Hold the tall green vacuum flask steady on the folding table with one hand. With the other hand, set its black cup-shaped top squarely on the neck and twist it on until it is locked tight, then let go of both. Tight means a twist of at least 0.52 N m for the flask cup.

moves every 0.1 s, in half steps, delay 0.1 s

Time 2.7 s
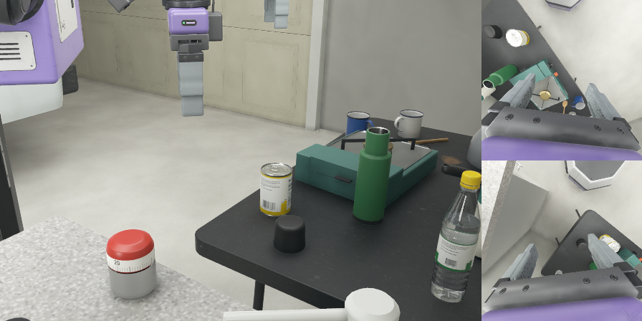C524 R475551419500600500486500599094e420445455 L514539532500600500486500599094e437460555

hold
R500504500 L500504500
R500512500e500512500 L500512500e500512500
R500524500e500526500 L500524500e500526500
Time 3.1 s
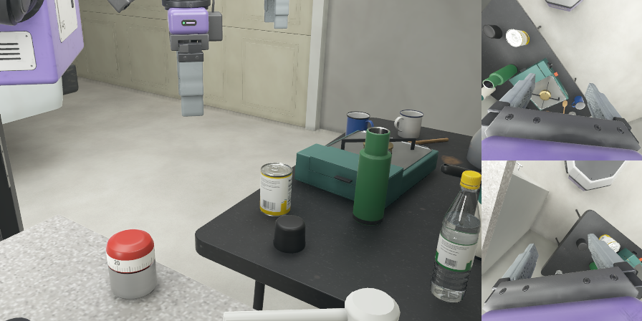C524 R475551419500600500486500599094e420445455 L514539532500600500486500599094e437461555

R500538500e498542502 L500538500e500540500
R500550500e502548500 L500550500e500548500
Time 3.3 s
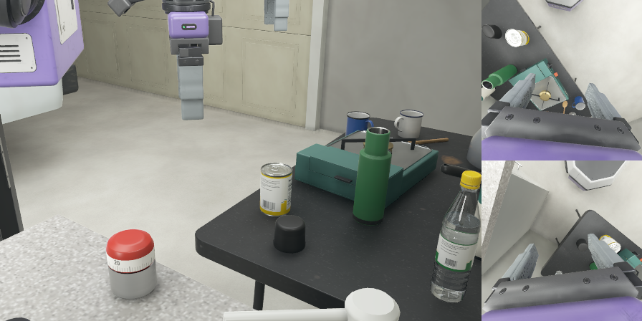C524 R475553419500600500486500599094e420446455 L514541532500600500486500599094e437462555

R500564500e508552496 L500564500e502554500
R500562500e506552496 L500562500e502554500
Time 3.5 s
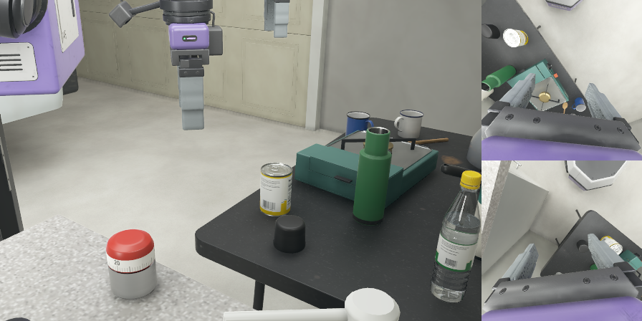C524 R475557419500600500486500599094e420450455 L514545532500600500486500599094e437466555

R500556500e502552498 L500556500e500554500
R500550500e498552500 L500550500e500552500
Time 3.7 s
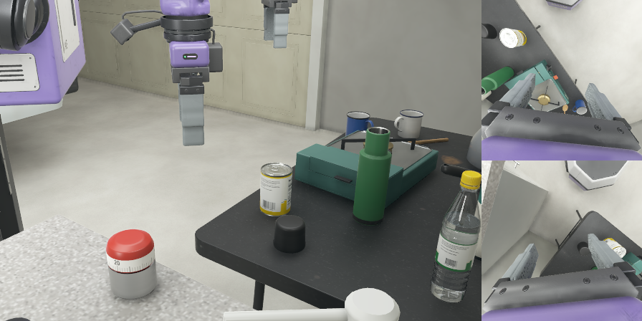C524 R475564419500600500486500599094e421457455 L514552532500600500486500599094e437473555

R500550500e498552500 L498550500e500552500
R500552500e500552500 L500552500e500552500
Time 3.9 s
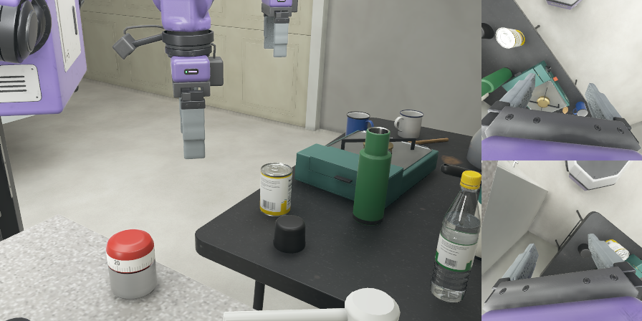C524 R475569419500600500486500599094e421462455 L514557532500600500486500599094e437477555

R500554500e500552500 L500554500e500552500
R500554500e500552500 L500554500e500552500
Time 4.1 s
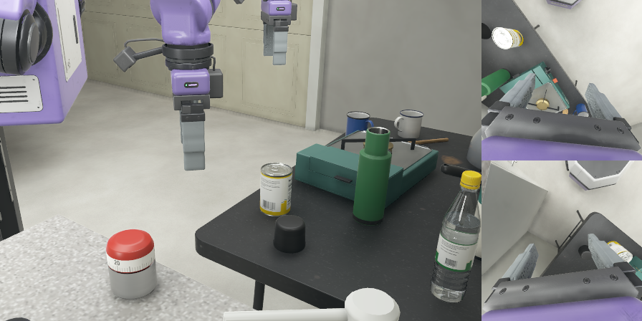C524 R475573419500600500486500599094e421466455 L514561532500600500486500599094e437482555

R500552500e500552500 L500552500e500552500
R500550500e500552500 L500550502e500552500
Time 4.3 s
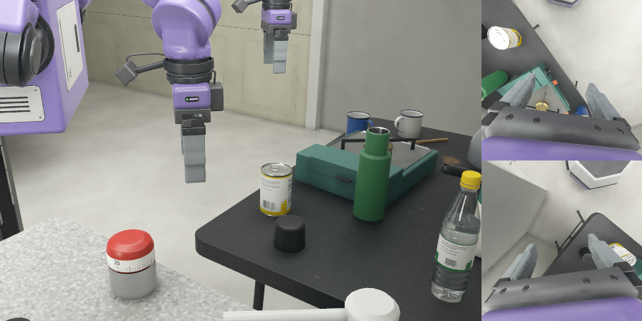C524 R475577419500600500486500599094e421469455 L514565532500600500486500599094e437484555

R500548500e498552502 L500548500e500552500
R500550500e498552502 L500550500e500552500
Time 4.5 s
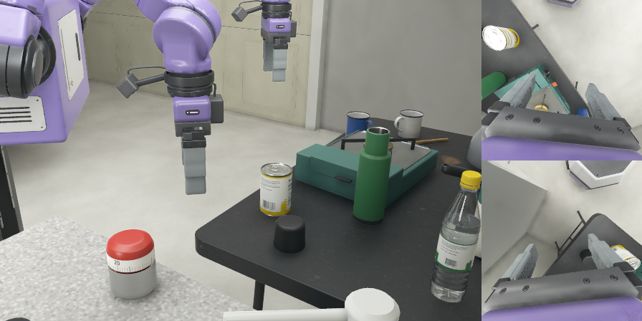C524 R475581419500600500486500599094e421473455 L514569532500600500486500599094e437489555

R500550500e498552500 L500552500e500552500
R500552500e500552500 L500552500e500552500
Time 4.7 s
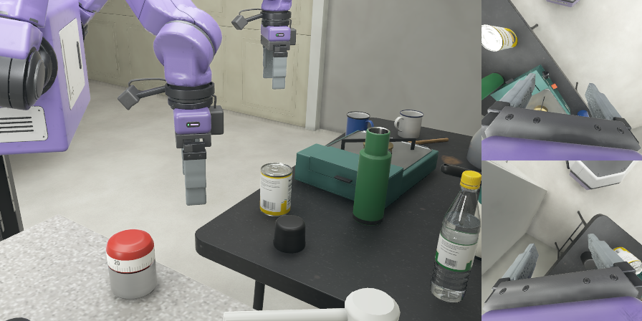C524 R475587419500600500486500599094e421480455 L514575532500600500486500599094e437496555

R500550500e498552500 L500550500e500552500
R500542500e492552504 L500542500e498550500
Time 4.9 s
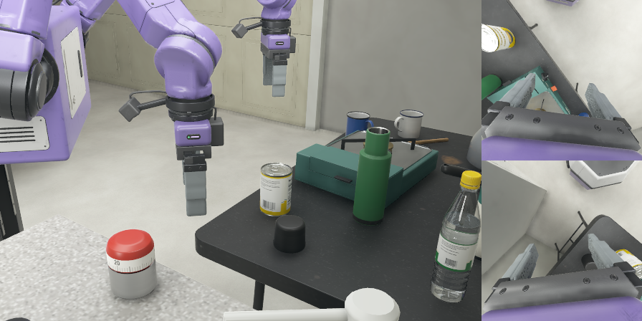C524 R475590419500600500486500599094e421482455 L514578532500600500486500599094e437498555

R500530500e490542504 L500530500e496540500
hold
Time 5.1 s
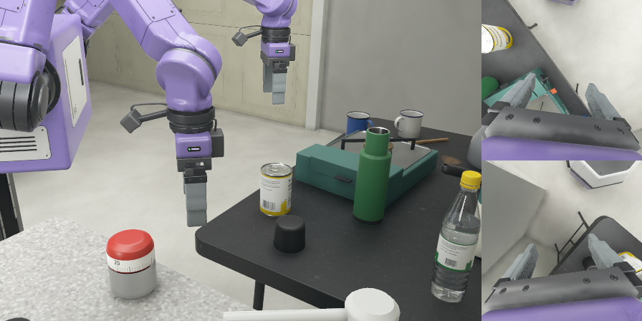C524 R475594419500600500486500599094e421487455 L514582532500600500486500599094e437502555

hold
hold
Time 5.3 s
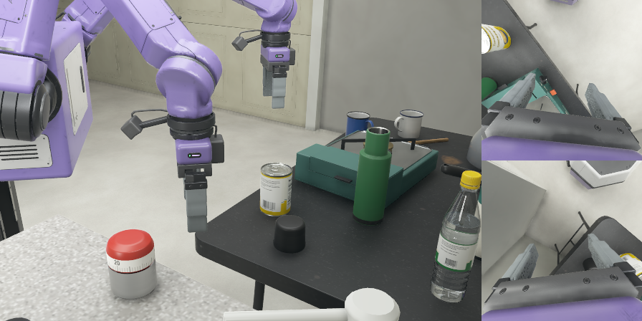C524 R476596419500600500486500599094e420490455 L514584532500600500486500599094e437505555

hold
hold
R508504506500482500500 L508504488496506490500
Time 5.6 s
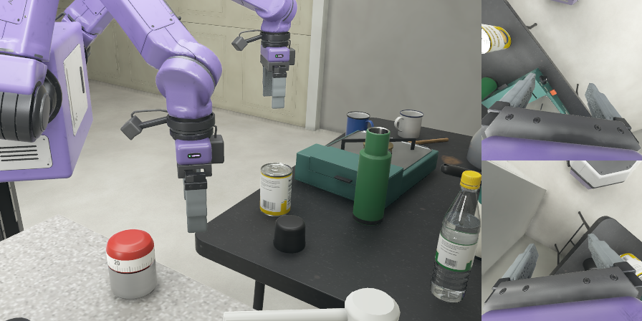C524 R476596419500600500486500599094e420490455 L514584532500600500486500599094e437505555

R520506515500464500500 L519508475493514478500
R535512523500444500500 L533512457489522466500
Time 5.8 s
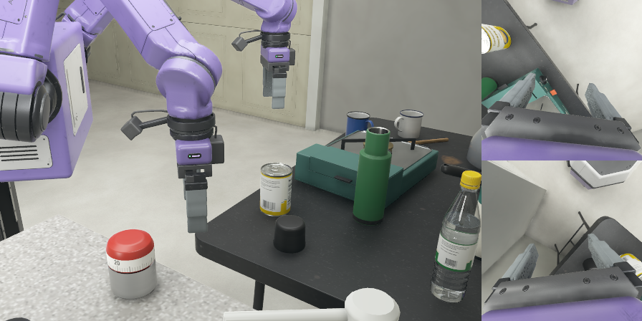C524 R476596419500600500484500599094e420490455 L515584532501600499486501599094e437505555

R547514529500432500500 L542514443485526460500
R555516534500426500500e535504473 L548516435483528456500
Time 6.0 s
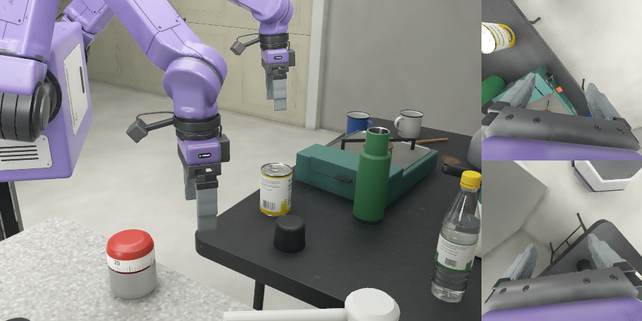C524 R479597421500600500464500593094e423489452 L518585528513599495495506600094e435504555

R557518536500424500500e539506475 L550516433483530454500
R555518538500424500500e541508475 L550514431483530454500
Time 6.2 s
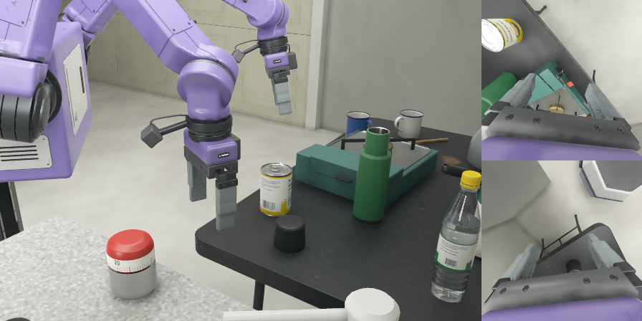C524 R484599424500600500444500583094e426490450 L522587522525596489504511599094e435504556

R555518538500424500500e541510473 L548514431483530454500
R557516536500424498500e541512473 L548512429483528454500
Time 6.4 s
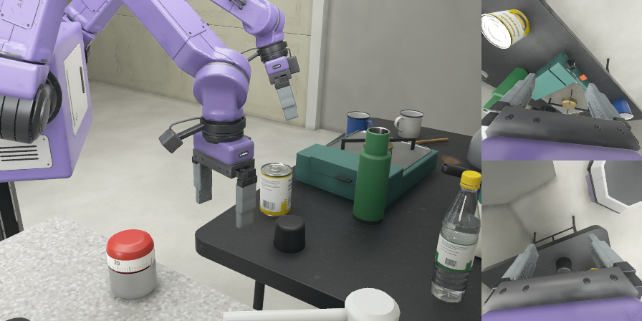C524 R488600427500600500431500572094e428490448 L525588518534593484512513598094e435504556

R557516536500424498500e543514475 L546514429483528454500
R557516536502424500500e543516475 L546512429483528454500
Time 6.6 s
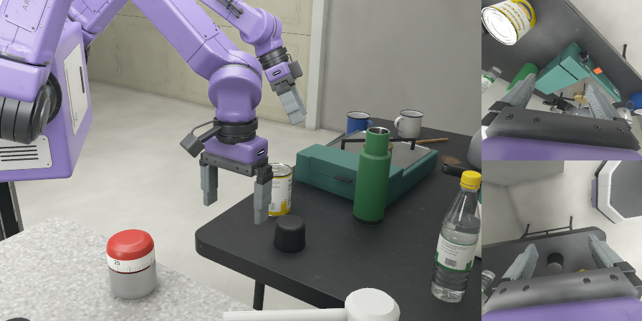C524 R493601430500600500416500554094e432491446 L530589512544586476522515596094e437505557

R557518538500424500500 L544512429483530454500
R557518536500424500500 L546512429483530454500
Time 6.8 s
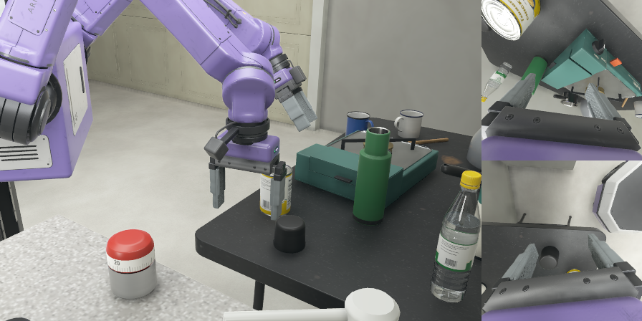C524 R497603433500600500406500534094e435492444 L534590506553578468533516593094e439507557

R557516536500424498500 L544510429483530454500
R557516536502426498500 L544510429483530454500
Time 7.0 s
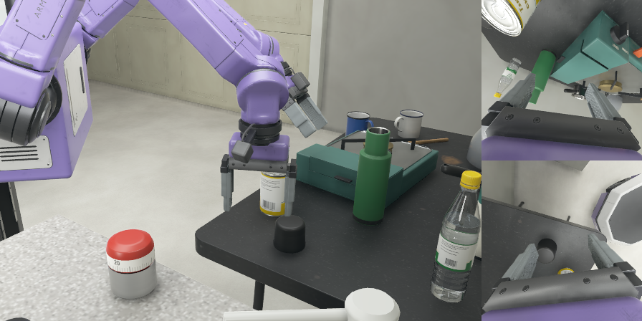C524 R504605437499600500400499505094e441495441 L539591498561566457546514588094e444513559

R555516536502426498500 L540510429483530454500
R551516533500426500500 L538508435481530453500
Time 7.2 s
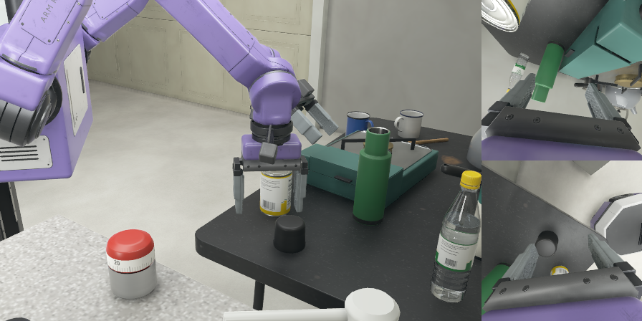C524 R508606440500600500402500483094e445498439 L542592492565556449555511583094e448520562

R543514529500426500500 L532506445481528453500
R533510521500438500500e528520487 L525502461485522460500
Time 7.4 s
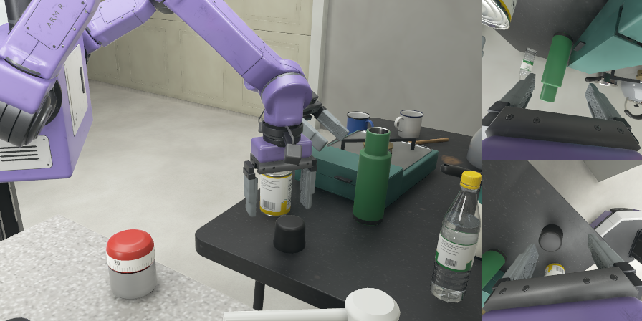C524 R513608443499600500408500461094e449500437 L545593486567544440564507577094e453530566

R524506515500452498500 L517500474489518468500
R514502508500472498500 L510500486
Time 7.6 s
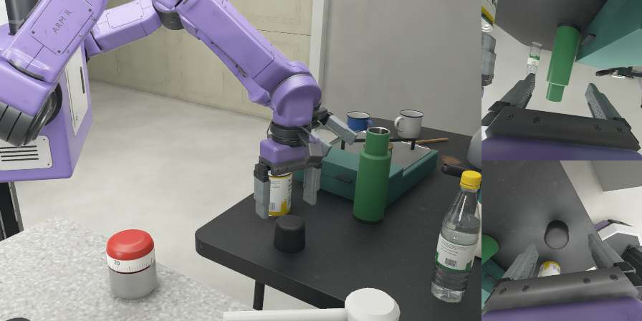C524 R515608445499600500415499447094e450501436 L547593483567535435568504573094e454535568

hold
R502500502500496500500
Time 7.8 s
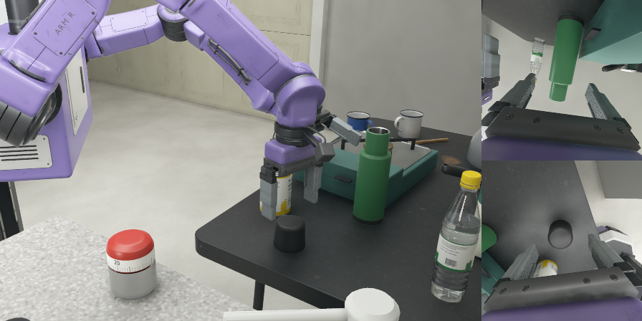C524 R517609446500600500421500438094e451502436 L548593481567529432571500570094e456542571

L498500498498500500500
hold
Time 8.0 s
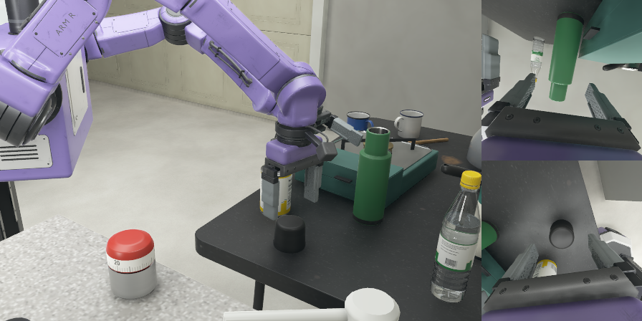C524 R517609446500600500422500437094e451502436 L549593481567528431572500570094e456543571

hold
R498508500 L508506492
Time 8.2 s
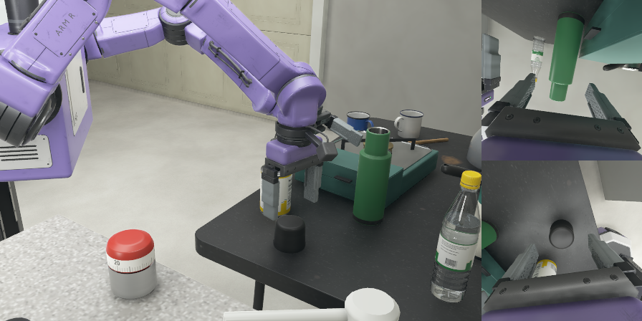C524 R517609446500600500422500437094e451502436 L548593481567528431572500570094e456543571

R498520500 L517510482
R500534500 L529518469
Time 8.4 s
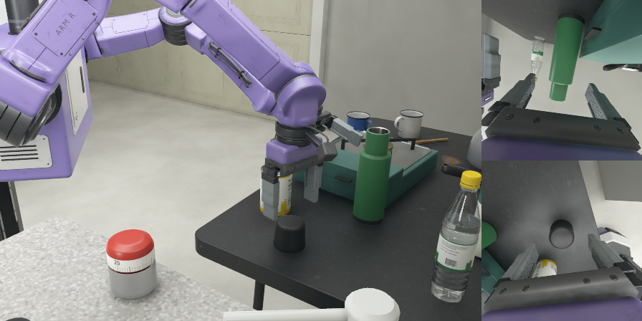C524 R517609446500600500422500437094e452503436 L549593480567528431572500570094e456545570

R502546500 L539524459
R500552500 L543528451500500498500
